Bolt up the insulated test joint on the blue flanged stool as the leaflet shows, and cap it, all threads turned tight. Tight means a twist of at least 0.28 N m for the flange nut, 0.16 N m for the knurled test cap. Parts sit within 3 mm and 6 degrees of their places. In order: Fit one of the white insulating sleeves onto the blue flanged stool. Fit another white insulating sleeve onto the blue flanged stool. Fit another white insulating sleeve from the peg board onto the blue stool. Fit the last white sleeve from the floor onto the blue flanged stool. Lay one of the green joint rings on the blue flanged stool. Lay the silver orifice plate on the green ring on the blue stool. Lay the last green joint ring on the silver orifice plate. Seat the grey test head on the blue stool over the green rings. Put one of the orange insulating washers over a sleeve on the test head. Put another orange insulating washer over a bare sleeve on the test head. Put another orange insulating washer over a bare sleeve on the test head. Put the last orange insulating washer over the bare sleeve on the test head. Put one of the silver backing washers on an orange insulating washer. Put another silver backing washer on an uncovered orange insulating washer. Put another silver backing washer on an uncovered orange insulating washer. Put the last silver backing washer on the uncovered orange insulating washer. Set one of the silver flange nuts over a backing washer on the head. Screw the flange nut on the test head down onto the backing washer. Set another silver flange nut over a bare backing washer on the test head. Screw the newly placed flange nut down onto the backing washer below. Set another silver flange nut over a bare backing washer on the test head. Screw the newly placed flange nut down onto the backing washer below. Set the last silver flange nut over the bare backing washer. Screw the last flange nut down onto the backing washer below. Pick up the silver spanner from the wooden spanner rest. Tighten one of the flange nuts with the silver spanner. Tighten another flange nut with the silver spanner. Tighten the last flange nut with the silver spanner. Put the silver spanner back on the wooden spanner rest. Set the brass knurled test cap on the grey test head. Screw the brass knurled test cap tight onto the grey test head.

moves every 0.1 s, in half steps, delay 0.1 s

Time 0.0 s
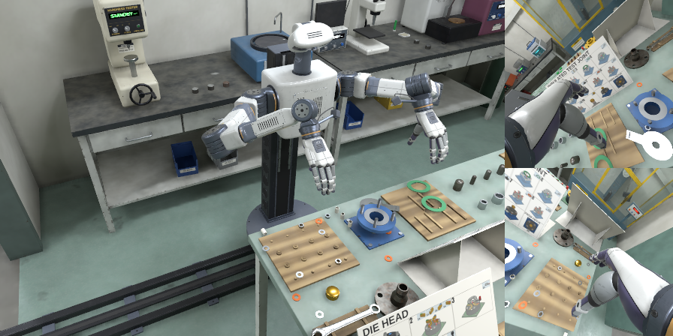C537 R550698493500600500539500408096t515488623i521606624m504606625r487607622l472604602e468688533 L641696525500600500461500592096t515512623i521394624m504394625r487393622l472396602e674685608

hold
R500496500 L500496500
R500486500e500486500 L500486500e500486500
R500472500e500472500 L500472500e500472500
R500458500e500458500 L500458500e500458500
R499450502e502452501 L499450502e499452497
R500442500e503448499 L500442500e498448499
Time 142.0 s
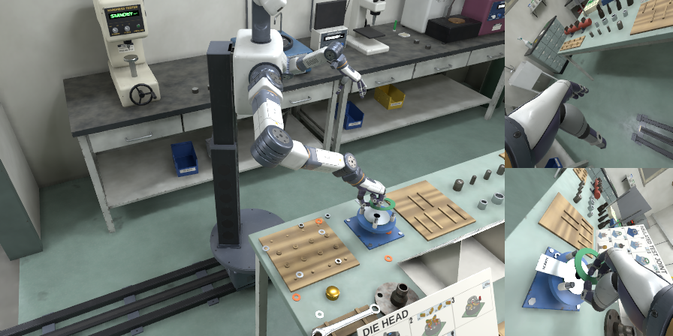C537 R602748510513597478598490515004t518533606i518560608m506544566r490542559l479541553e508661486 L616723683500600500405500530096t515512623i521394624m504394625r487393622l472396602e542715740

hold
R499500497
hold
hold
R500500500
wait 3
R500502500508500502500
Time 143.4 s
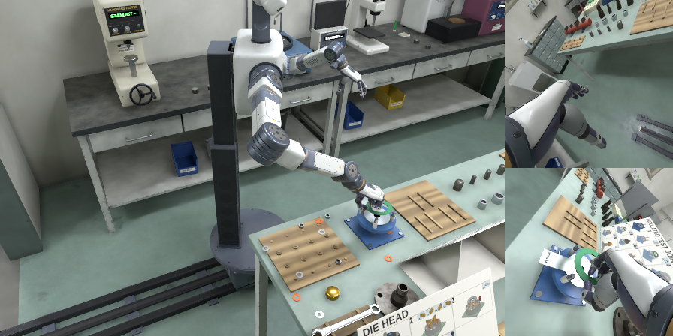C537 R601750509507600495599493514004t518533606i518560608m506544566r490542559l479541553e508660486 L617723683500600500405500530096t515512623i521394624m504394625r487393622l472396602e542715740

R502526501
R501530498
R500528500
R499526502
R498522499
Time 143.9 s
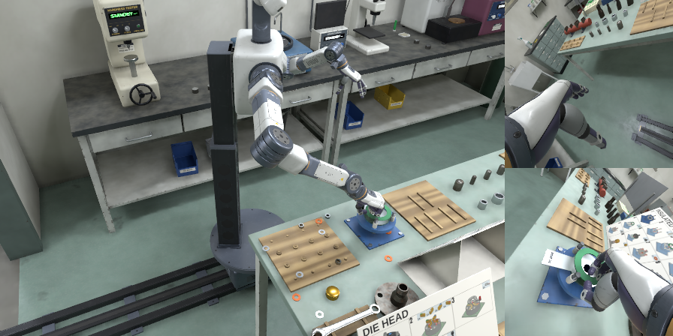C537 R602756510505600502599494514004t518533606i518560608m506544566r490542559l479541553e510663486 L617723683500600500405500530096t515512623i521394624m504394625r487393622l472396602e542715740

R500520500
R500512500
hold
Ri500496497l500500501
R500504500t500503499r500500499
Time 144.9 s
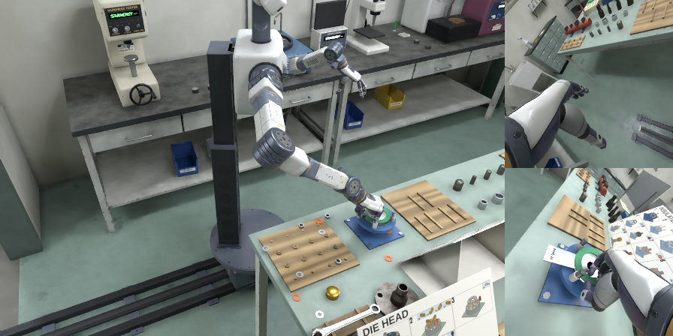C537 R602759510506600502599494514004t518532606i518560608m506544566r490542559l479541553e511664486 L616723683500600500405500530096t515512623i521394624m504394625r487393622l472396602e542715740

Rt500496500i499505500
hold
Ri500501500
Rl501500500
hold
R500502500
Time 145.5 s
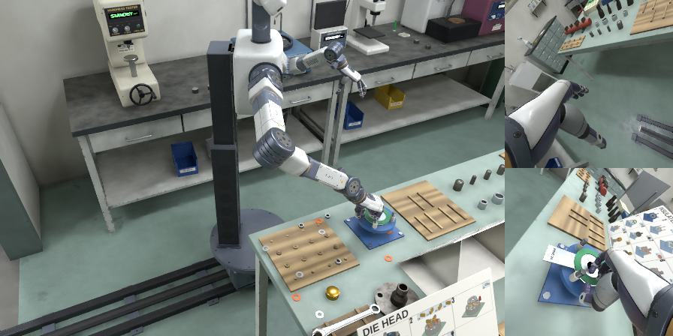C537 R602759510506600502599494514011t518528606i518565608m506544566r490542559l479541553e511664486 L616723683500600500405500530096t515512623i521394624m504394625r487393622l472396602e542715740

R498486499
R498458499
R500436500i500501500m500500501r500500501l500499501
R501430503m500499504r500500502l500499503
R499448502m500500506l500499504
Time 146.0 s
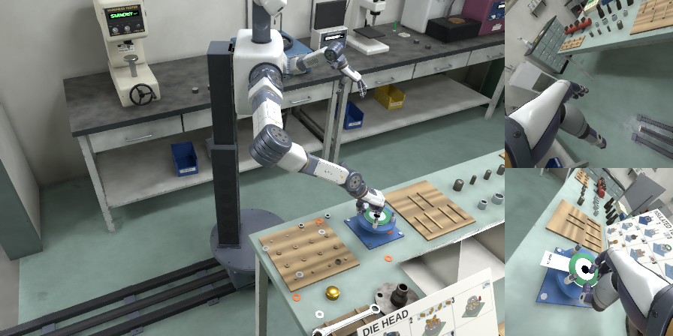C537 R602749510505600502599494514012t518528606i518565608m506544568r490542560l478540554e507660486 L616723683500600500405500530096t515512623i521394624m504394625r487393622l472396602e542715740

R500474500m500500505r500500502l500499504
R500494500m500500504r500500502
Rr500500502
Rr500500502l501500502
Rr500500502
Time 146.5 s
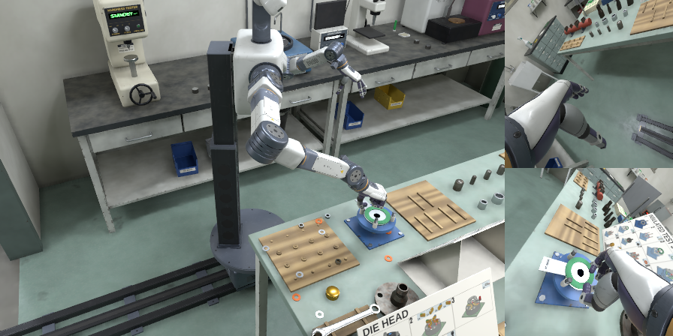C537 R602746510505600502599494514011t518528606i518566608m506543574r490542563l478539559e506658486 L617723683500600500405500530096t515512623i521394624m504394625r487393622l472396602e542715740

Rt500498504i499504505m500500504
Rt500487514i500516515m499505523r500499501
Rt501473517i501531516m498528544
Rt498467511i503533508m497552543r500499501
Rt498475503i505518502m500549525
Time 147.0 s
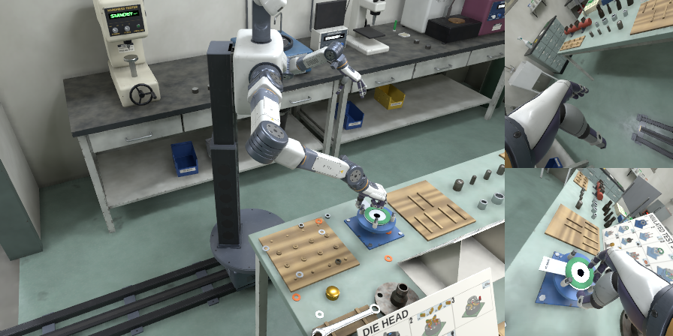C537 R602746510505600502599494514067t518502624i518597625m503570619r490541565l479539560e506658486 L617723683500600500405500530096t515512623i521394624m504394625r487393622l472396602e542715740

Rt498487499i506507499m503536506
Rt499494499i504503500
hold
Rm500503500
R501500498t500501500i500499500m500501500
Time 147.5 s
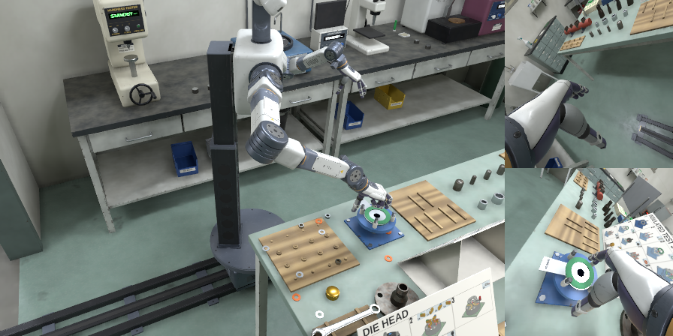C537 R602746510505600502599494514096t515488623i524605625m506606625r490541566l479539560e506658486 L617723683500600500405500530096t515512623i521394624m504394625r487393622l472396602e542715740

R502500492500502500500t500501500
R502500481500504500500t500503501i501500500
R505500462502508501500t500502501i500501500m500497500
R505500443501512503500t500504501i500499500m500495500
R507500430499516502500i500501500m500499500
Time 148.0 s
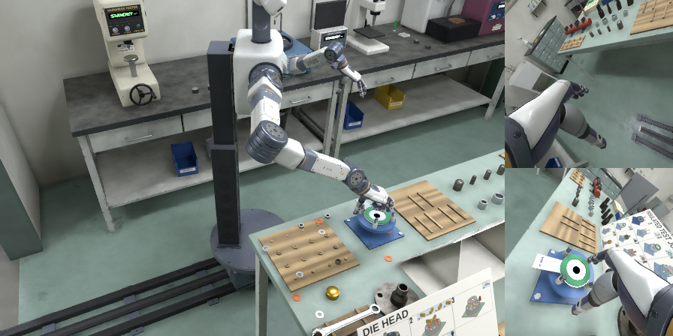C537 R602746503505600503599495509096t515491624i524601626m506603625r490541566l479539560e506658486 L617723683500600500405500530096t515512623i521394624m504394625r487393622l472396602e542715740

R508500424499518502500t500507501i500499500m500498500r500500499l500500499
R510500425499518502500t500503500i500497500m500495500r500500501
R510500425499518502500t500503500i500499500m500498500r500499500
R508500424499518502500t500507501i500497500m500496500r500500498l500500498
R507500421500518500500t499504500i500497500m500495500r499500500l500500501
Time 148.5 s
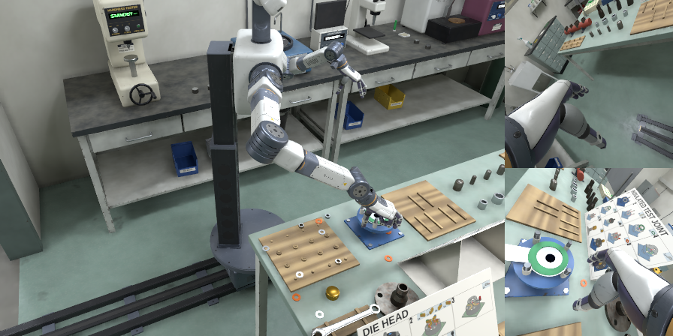C537 R604746485503600502600497494086t516498625i524599626m506599625r490540565l479539559e507658486 L617723683500600500405500530096t515512623i521394624m504394625r487393622l472396602e542715740

R509500422500518500500r500500501l500500501
R510500423499518502500t500501499i500497499m500495500
R510500423499518502500t500502499i500497499m500495500
R509500422499518502500t500504500i500496500m500495500
R508500419497518501500t500505500i500494500m500495500
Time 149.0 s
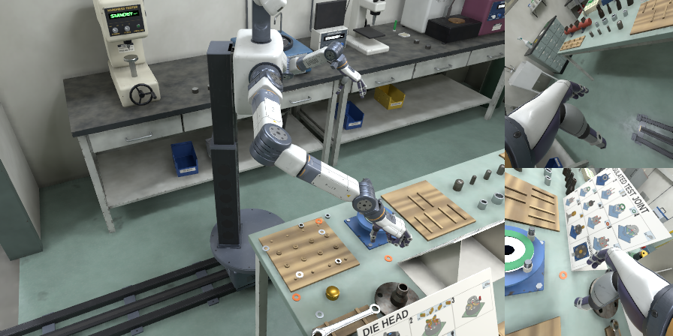C537 R606746466502600502598498479073t515503624i523593625m506591625r490540566l478539560e510661486 L617723683500600500405500530096t515512623i521394624m504394625r487393622l472396602e542715740

R509500422497518501500t500505500i500494500m500495500
R509500422499518502500t500504500i500495500m500495500
R509500422499518502500t500504500i500495500m500495500
R509502422499518502500t500504500i500495500m500495500e536518504
R508502424499516502500t500504500i500495500m500495500
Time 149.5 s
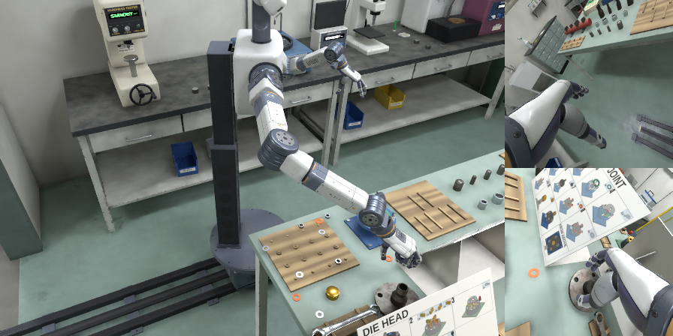C537 R608746448501600501594499465060t515509624i523584625m506584625r490540566l478539560e514665486 L617723683500600500405500530096t515512623i521394624m504394625r487393622l472396602e542715740

R509500427499516502500t500504500i500495500m500496500
R505502434499514502500t500504500i500496500m500497500
R505500452497512501500i500499500
R504500469497508501500t500507500i500497500m500496500r500500498l501500498
Rt500501500i500499500m500499500r499500500l501500500
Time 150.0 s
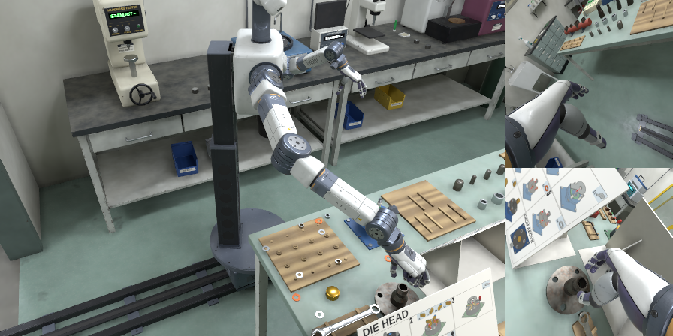C537 R609746432500600500589500454047t515516624i523578625m506578625r490540566l479539559e525671488 L617723683500600500405500530096t515512623i521394624m504394625r487393622l472396602e542715740

Rt500505500i500496500m500497500r500500499l500500499
Rt500498500i500501500m500501500r500500501l500500501
R499500497
hold
hold
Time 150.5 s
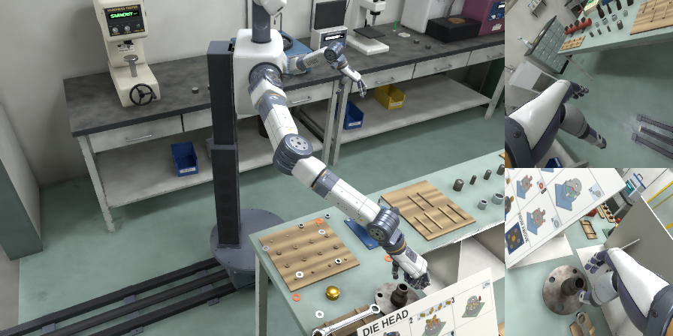C537 R609746432500600500589500454047t515516624i523578625m506577625r490540566l479539559e526671488 L617723683500600500405500530096t515512623i521394624m504394625r487393622l472396602e542715740

hold
R500514500
R498532499
R498552499
R498562499501502498500
R498556499
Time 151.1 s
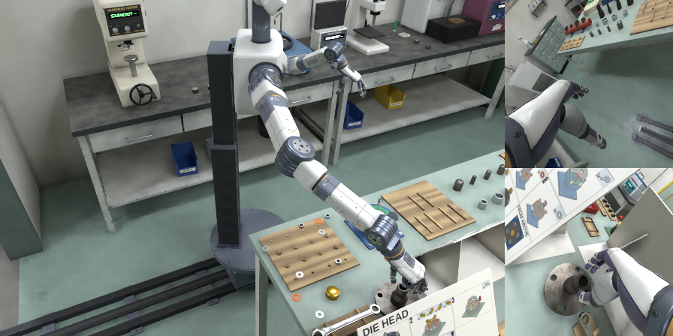C537 R609754432500600500589500454047t515516624i523578625m506577625r490540566l479539559e529676490 L617723683500600500405500530096t515512623i521394624m504394625r487393622l472396602e542715740

R500544500
R500522500
hold
hold
Rt500505500i500495500m500495500
hold
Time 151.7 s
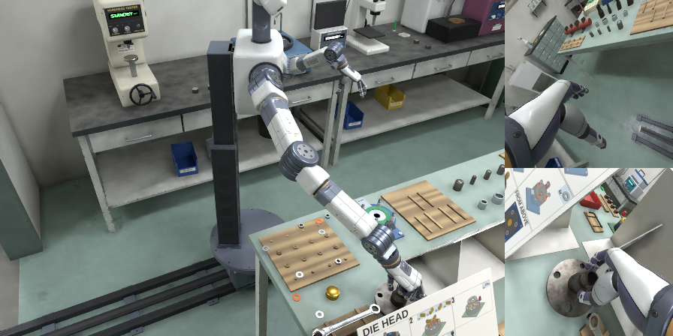C537 R609760432501600500588500453047t515516624i523578625m506577625r490540566l479539559e531680491 L617723683500600500405500530096t515512623i521394624m504394625r487393622l472396602e542715740

Rt500505500i500495500m500495500
Rt500504500i500495500m500495500
Rt500504500i500495500m500495500
Rt500504500i500495500m500495500
Rt500504500i500495500m500495500
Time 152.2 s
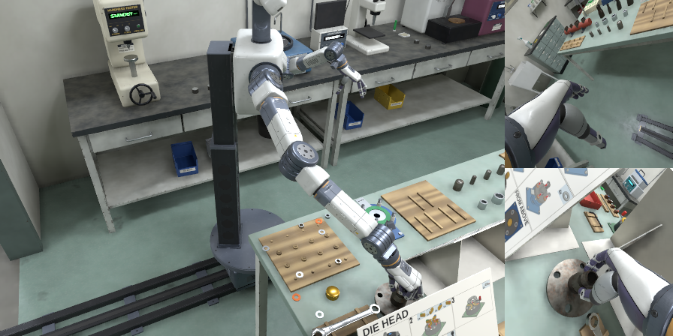C537 R609760432501600500588500453031t515523625i523569625m506568625r490540566l479539559e531680491 L617723683500600500405500530096t515512623i521394624m504394625r487393622l472396602e542715740

Rt500499500i500495500m500495500
Rt500507499i500498499m500498499
Rt501518495i499493498m500494497r500500498l500501498
Rt503529491i499489496m500489495r500500497l501500497
Rt503529490i498487496m500488495r500500497l501500497
Ri498486496m500486495r500500497l501501497
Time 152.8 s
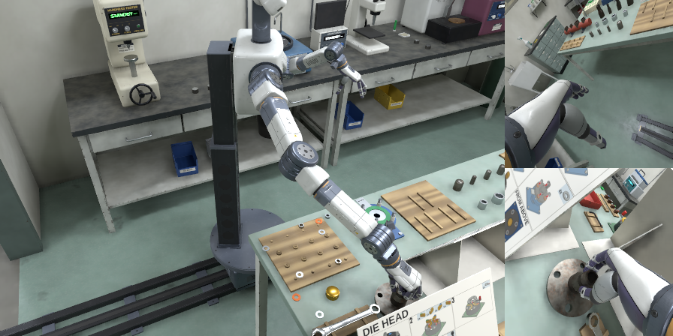C537 R609760432501600500588500453026t515526624i524567625m506566625r490540563l479539557e531680491 L616723683500600500405500530096t515512623i521394624m504394625r487393622l472396602e542715740

Rr500500497l501500498
Rr500500497l500500498
Rt502528490r500500497l500500498
hold
Rr500501498l500501498
Rt503531488i498485495m499485493r500501498
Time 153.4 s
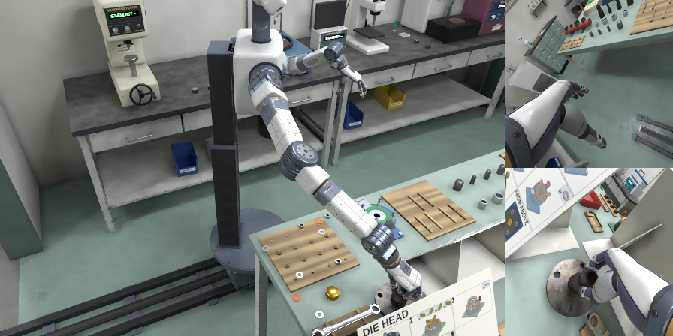C537 R609760431501600500588500453025t515526624i524566625m506566625r490541558l479540552e531680491 L616723683500600500405500530096t515512623i521394624m504394625r487393622l472396602e542715740

Rt503532488i498484495
Rr499501499l500501499
hold
hold
R502498501t504535486i497483494m500484493r500501499
Rt504536485
Rr500502499
hold
hold
R502496501t504539482i497480493m499481491
Rt504540482
hold
Rt505540482
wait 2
Rt505543479i496478492m501480490
hold
Ri497478491
hold
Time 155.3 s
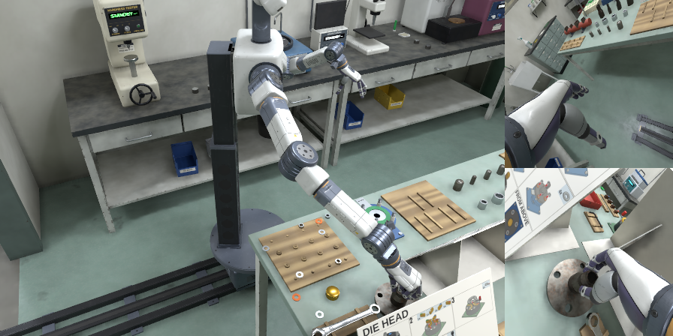C537 R609760431501600500588500453025t515526624i525566625m506565625r490543556l478541551e530679491 L617723683500600500405500530096t515512623i521394624m504394625r487393622l472396602e542715740

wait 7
R502494501
R502492501
R502488501
R500482500
R500476500
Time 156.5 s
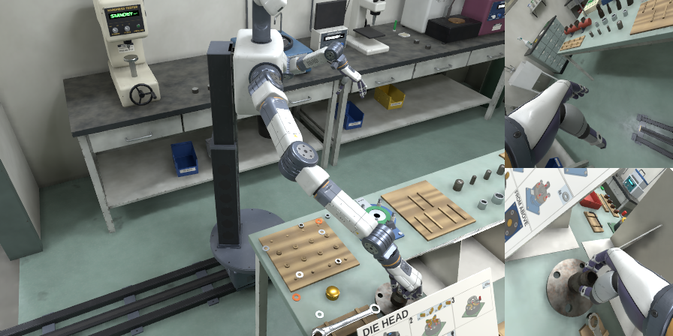C537 R609760431500600500588500453025t515526624i525566625m506565625r490543556l478541551e530679491 L617723683500600500405500530096t515512623i521394624m504394625r487393622l472396602e542715740

R500472500t506544478i496478491
R497470501498500499500
R497474501
R497470501
hold
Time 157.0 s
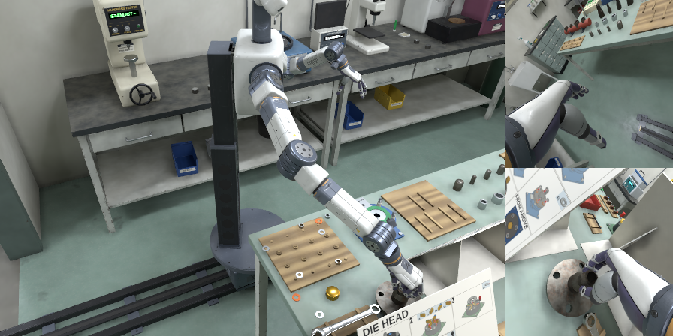C537 R609757431500600500588500453024t515526624i525566625m506565625r490543556l478541551e529677490 L617723683500600500405500530096t515512623i521394624m504394625r487393622l472396602e542715740

hold
hold
hold
hold
R498486504
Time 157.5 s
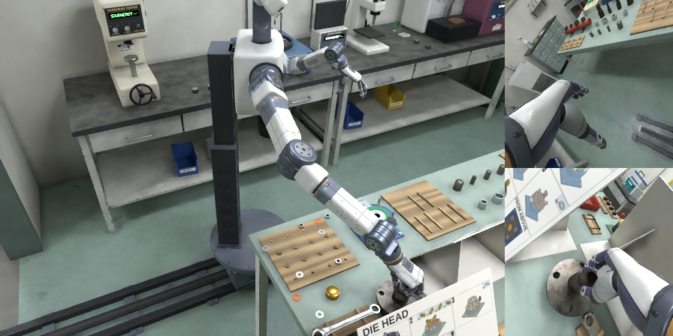C537 R609756431500600500588500453024t515526624i525566625m506565625r490543556l478541551e528677490 L617723682500600500405499530096t515512623i521394624m504394625r487393622l472396602e542715740

R497484505
R497482505
hold
hold
hold
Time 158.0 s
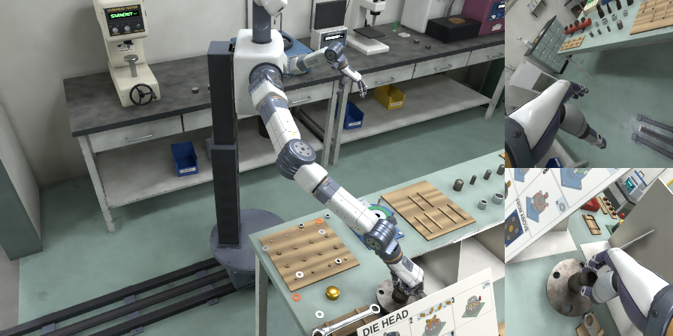C537 R609756432500600500588500453024t515526624i525566625m506565625r490543556l478541551e528676490 L617723682500600500405499530096t515512623i521394624m504394625r487393622l472396602e542715740

hold
R498482504
R498476504t507544478i495477491m499479490
R496472503
R497468507
R497464512
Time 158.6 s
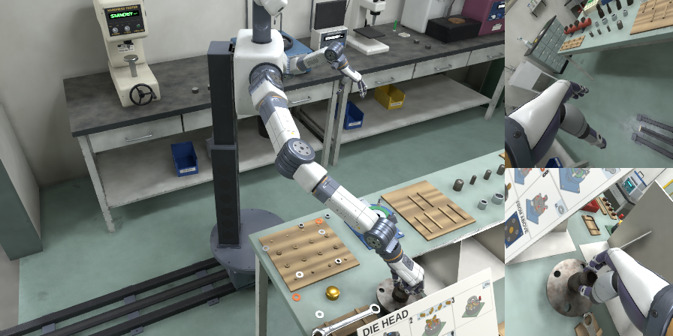C537 R609754432500600500588500453025t517526624i522567625m506565625r490543556l478541551e527675489 L617723682500600500405499530096t515512623i521394624m504394625r487393622l472396602e542715740

R495458515
R494456522
R491456529
R490458535
R488458539t503544478m499480490
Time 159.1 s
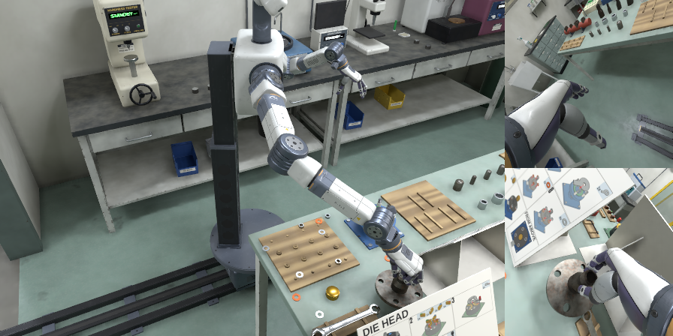C537 R607746437500600500588500453025t518526624i522567625m506565625r490543556l478541551e520668487 L617723682500600500405499530096t515512623i521394624m504394625r487393622l472396602e542715740

R488458543
R487458545
R486458547
R486458547
R486458547t502543479
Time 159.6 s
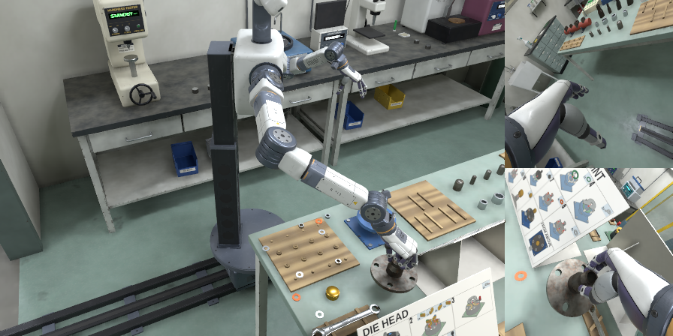C537 R605739447500600500588500453024t518526624i522567625m504564625r490543556l478541551e511661486 L617723682500600500405499530096t515512623i521394624m504394625r487393622l472396602e542715740

R486458549
R486458549
R486458549
R488460548
R488460548t501543479
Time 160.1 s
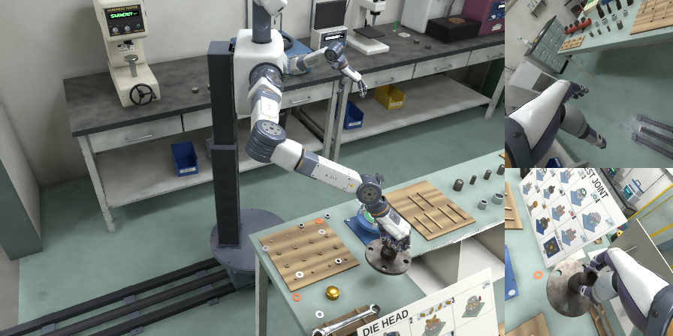C537 R602732458500600500588500453024t517526624i522567625m504564625r490543556l478541551e504656486 L617723683500600500405499530096t515512623i521394624m504394625r487393622l472396602e542715740

R488462548e478490500
R487462549500502500500
R487466549
R489470550
R493474552
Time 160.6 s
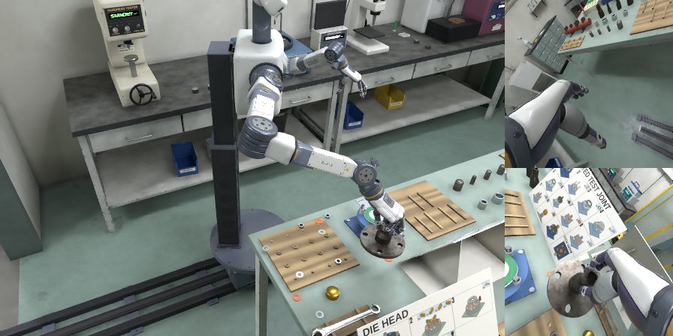C537 R600727469500600500588499452024t514527624i522567625m504565625r490543556l478541551e498653487 L617723683500600500405499530096t515512623i521394624m504394625r487393622l472396602e542715740

R496478554
R496482556
R497484556
R497486556
R499488557
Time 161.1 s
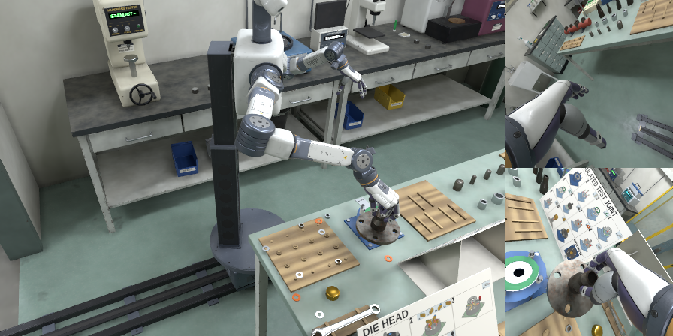C537 R599725482500600500588499452024t514527624i522567625m504565625r490543556l478541551e498652487 L617723683500600500405499530096t515512623i521394624m504394625r487393622l472396602e542715740

R499488557
R500490555
R500488555
R503492555
R505492554
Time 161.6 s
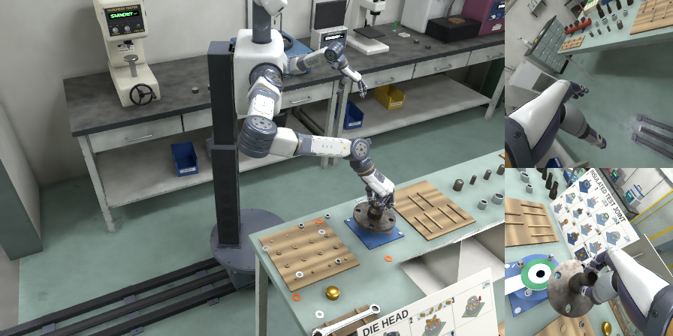C537 R600725493500600500588500452024t514527624i522567625m504565625r490543556l478541551e499653486 L617723683500600500405499530096t515512623i521394624m504394625r487393622l472396602e542715740

R510494549
R515496547
R521500543
R526502543t503542480m501478489
R526504539
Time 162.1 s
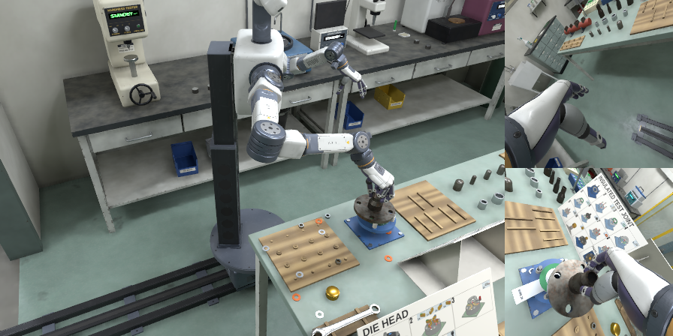C537 R604727505500600500588500452024t513527624i522567625m503565625r490543556l478541551e507658486 L617723683500600500405499530096t515512623i521394624m504394625r487393622l472396602e542715740

R526502533
R523502526
R518498522
R512496517
R506492510m504478488
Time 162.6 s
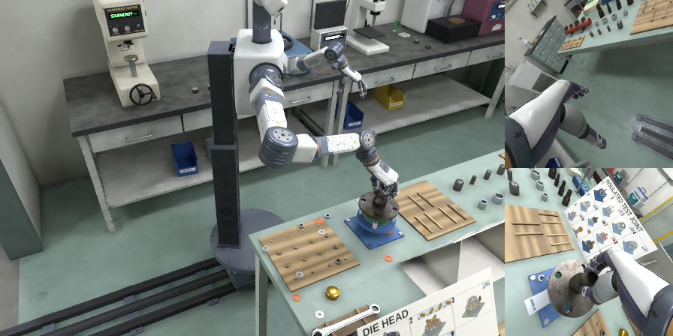C537 R610730511500600500588500452024t513527624i521567625m501565625r490543556l478541551e514662486 L617723683500600500405499530096t515512623i521394624m504394625r487393622l472396602e542715740

R502490505
hold
Rm497479490
Rt510543480i498479492
hold
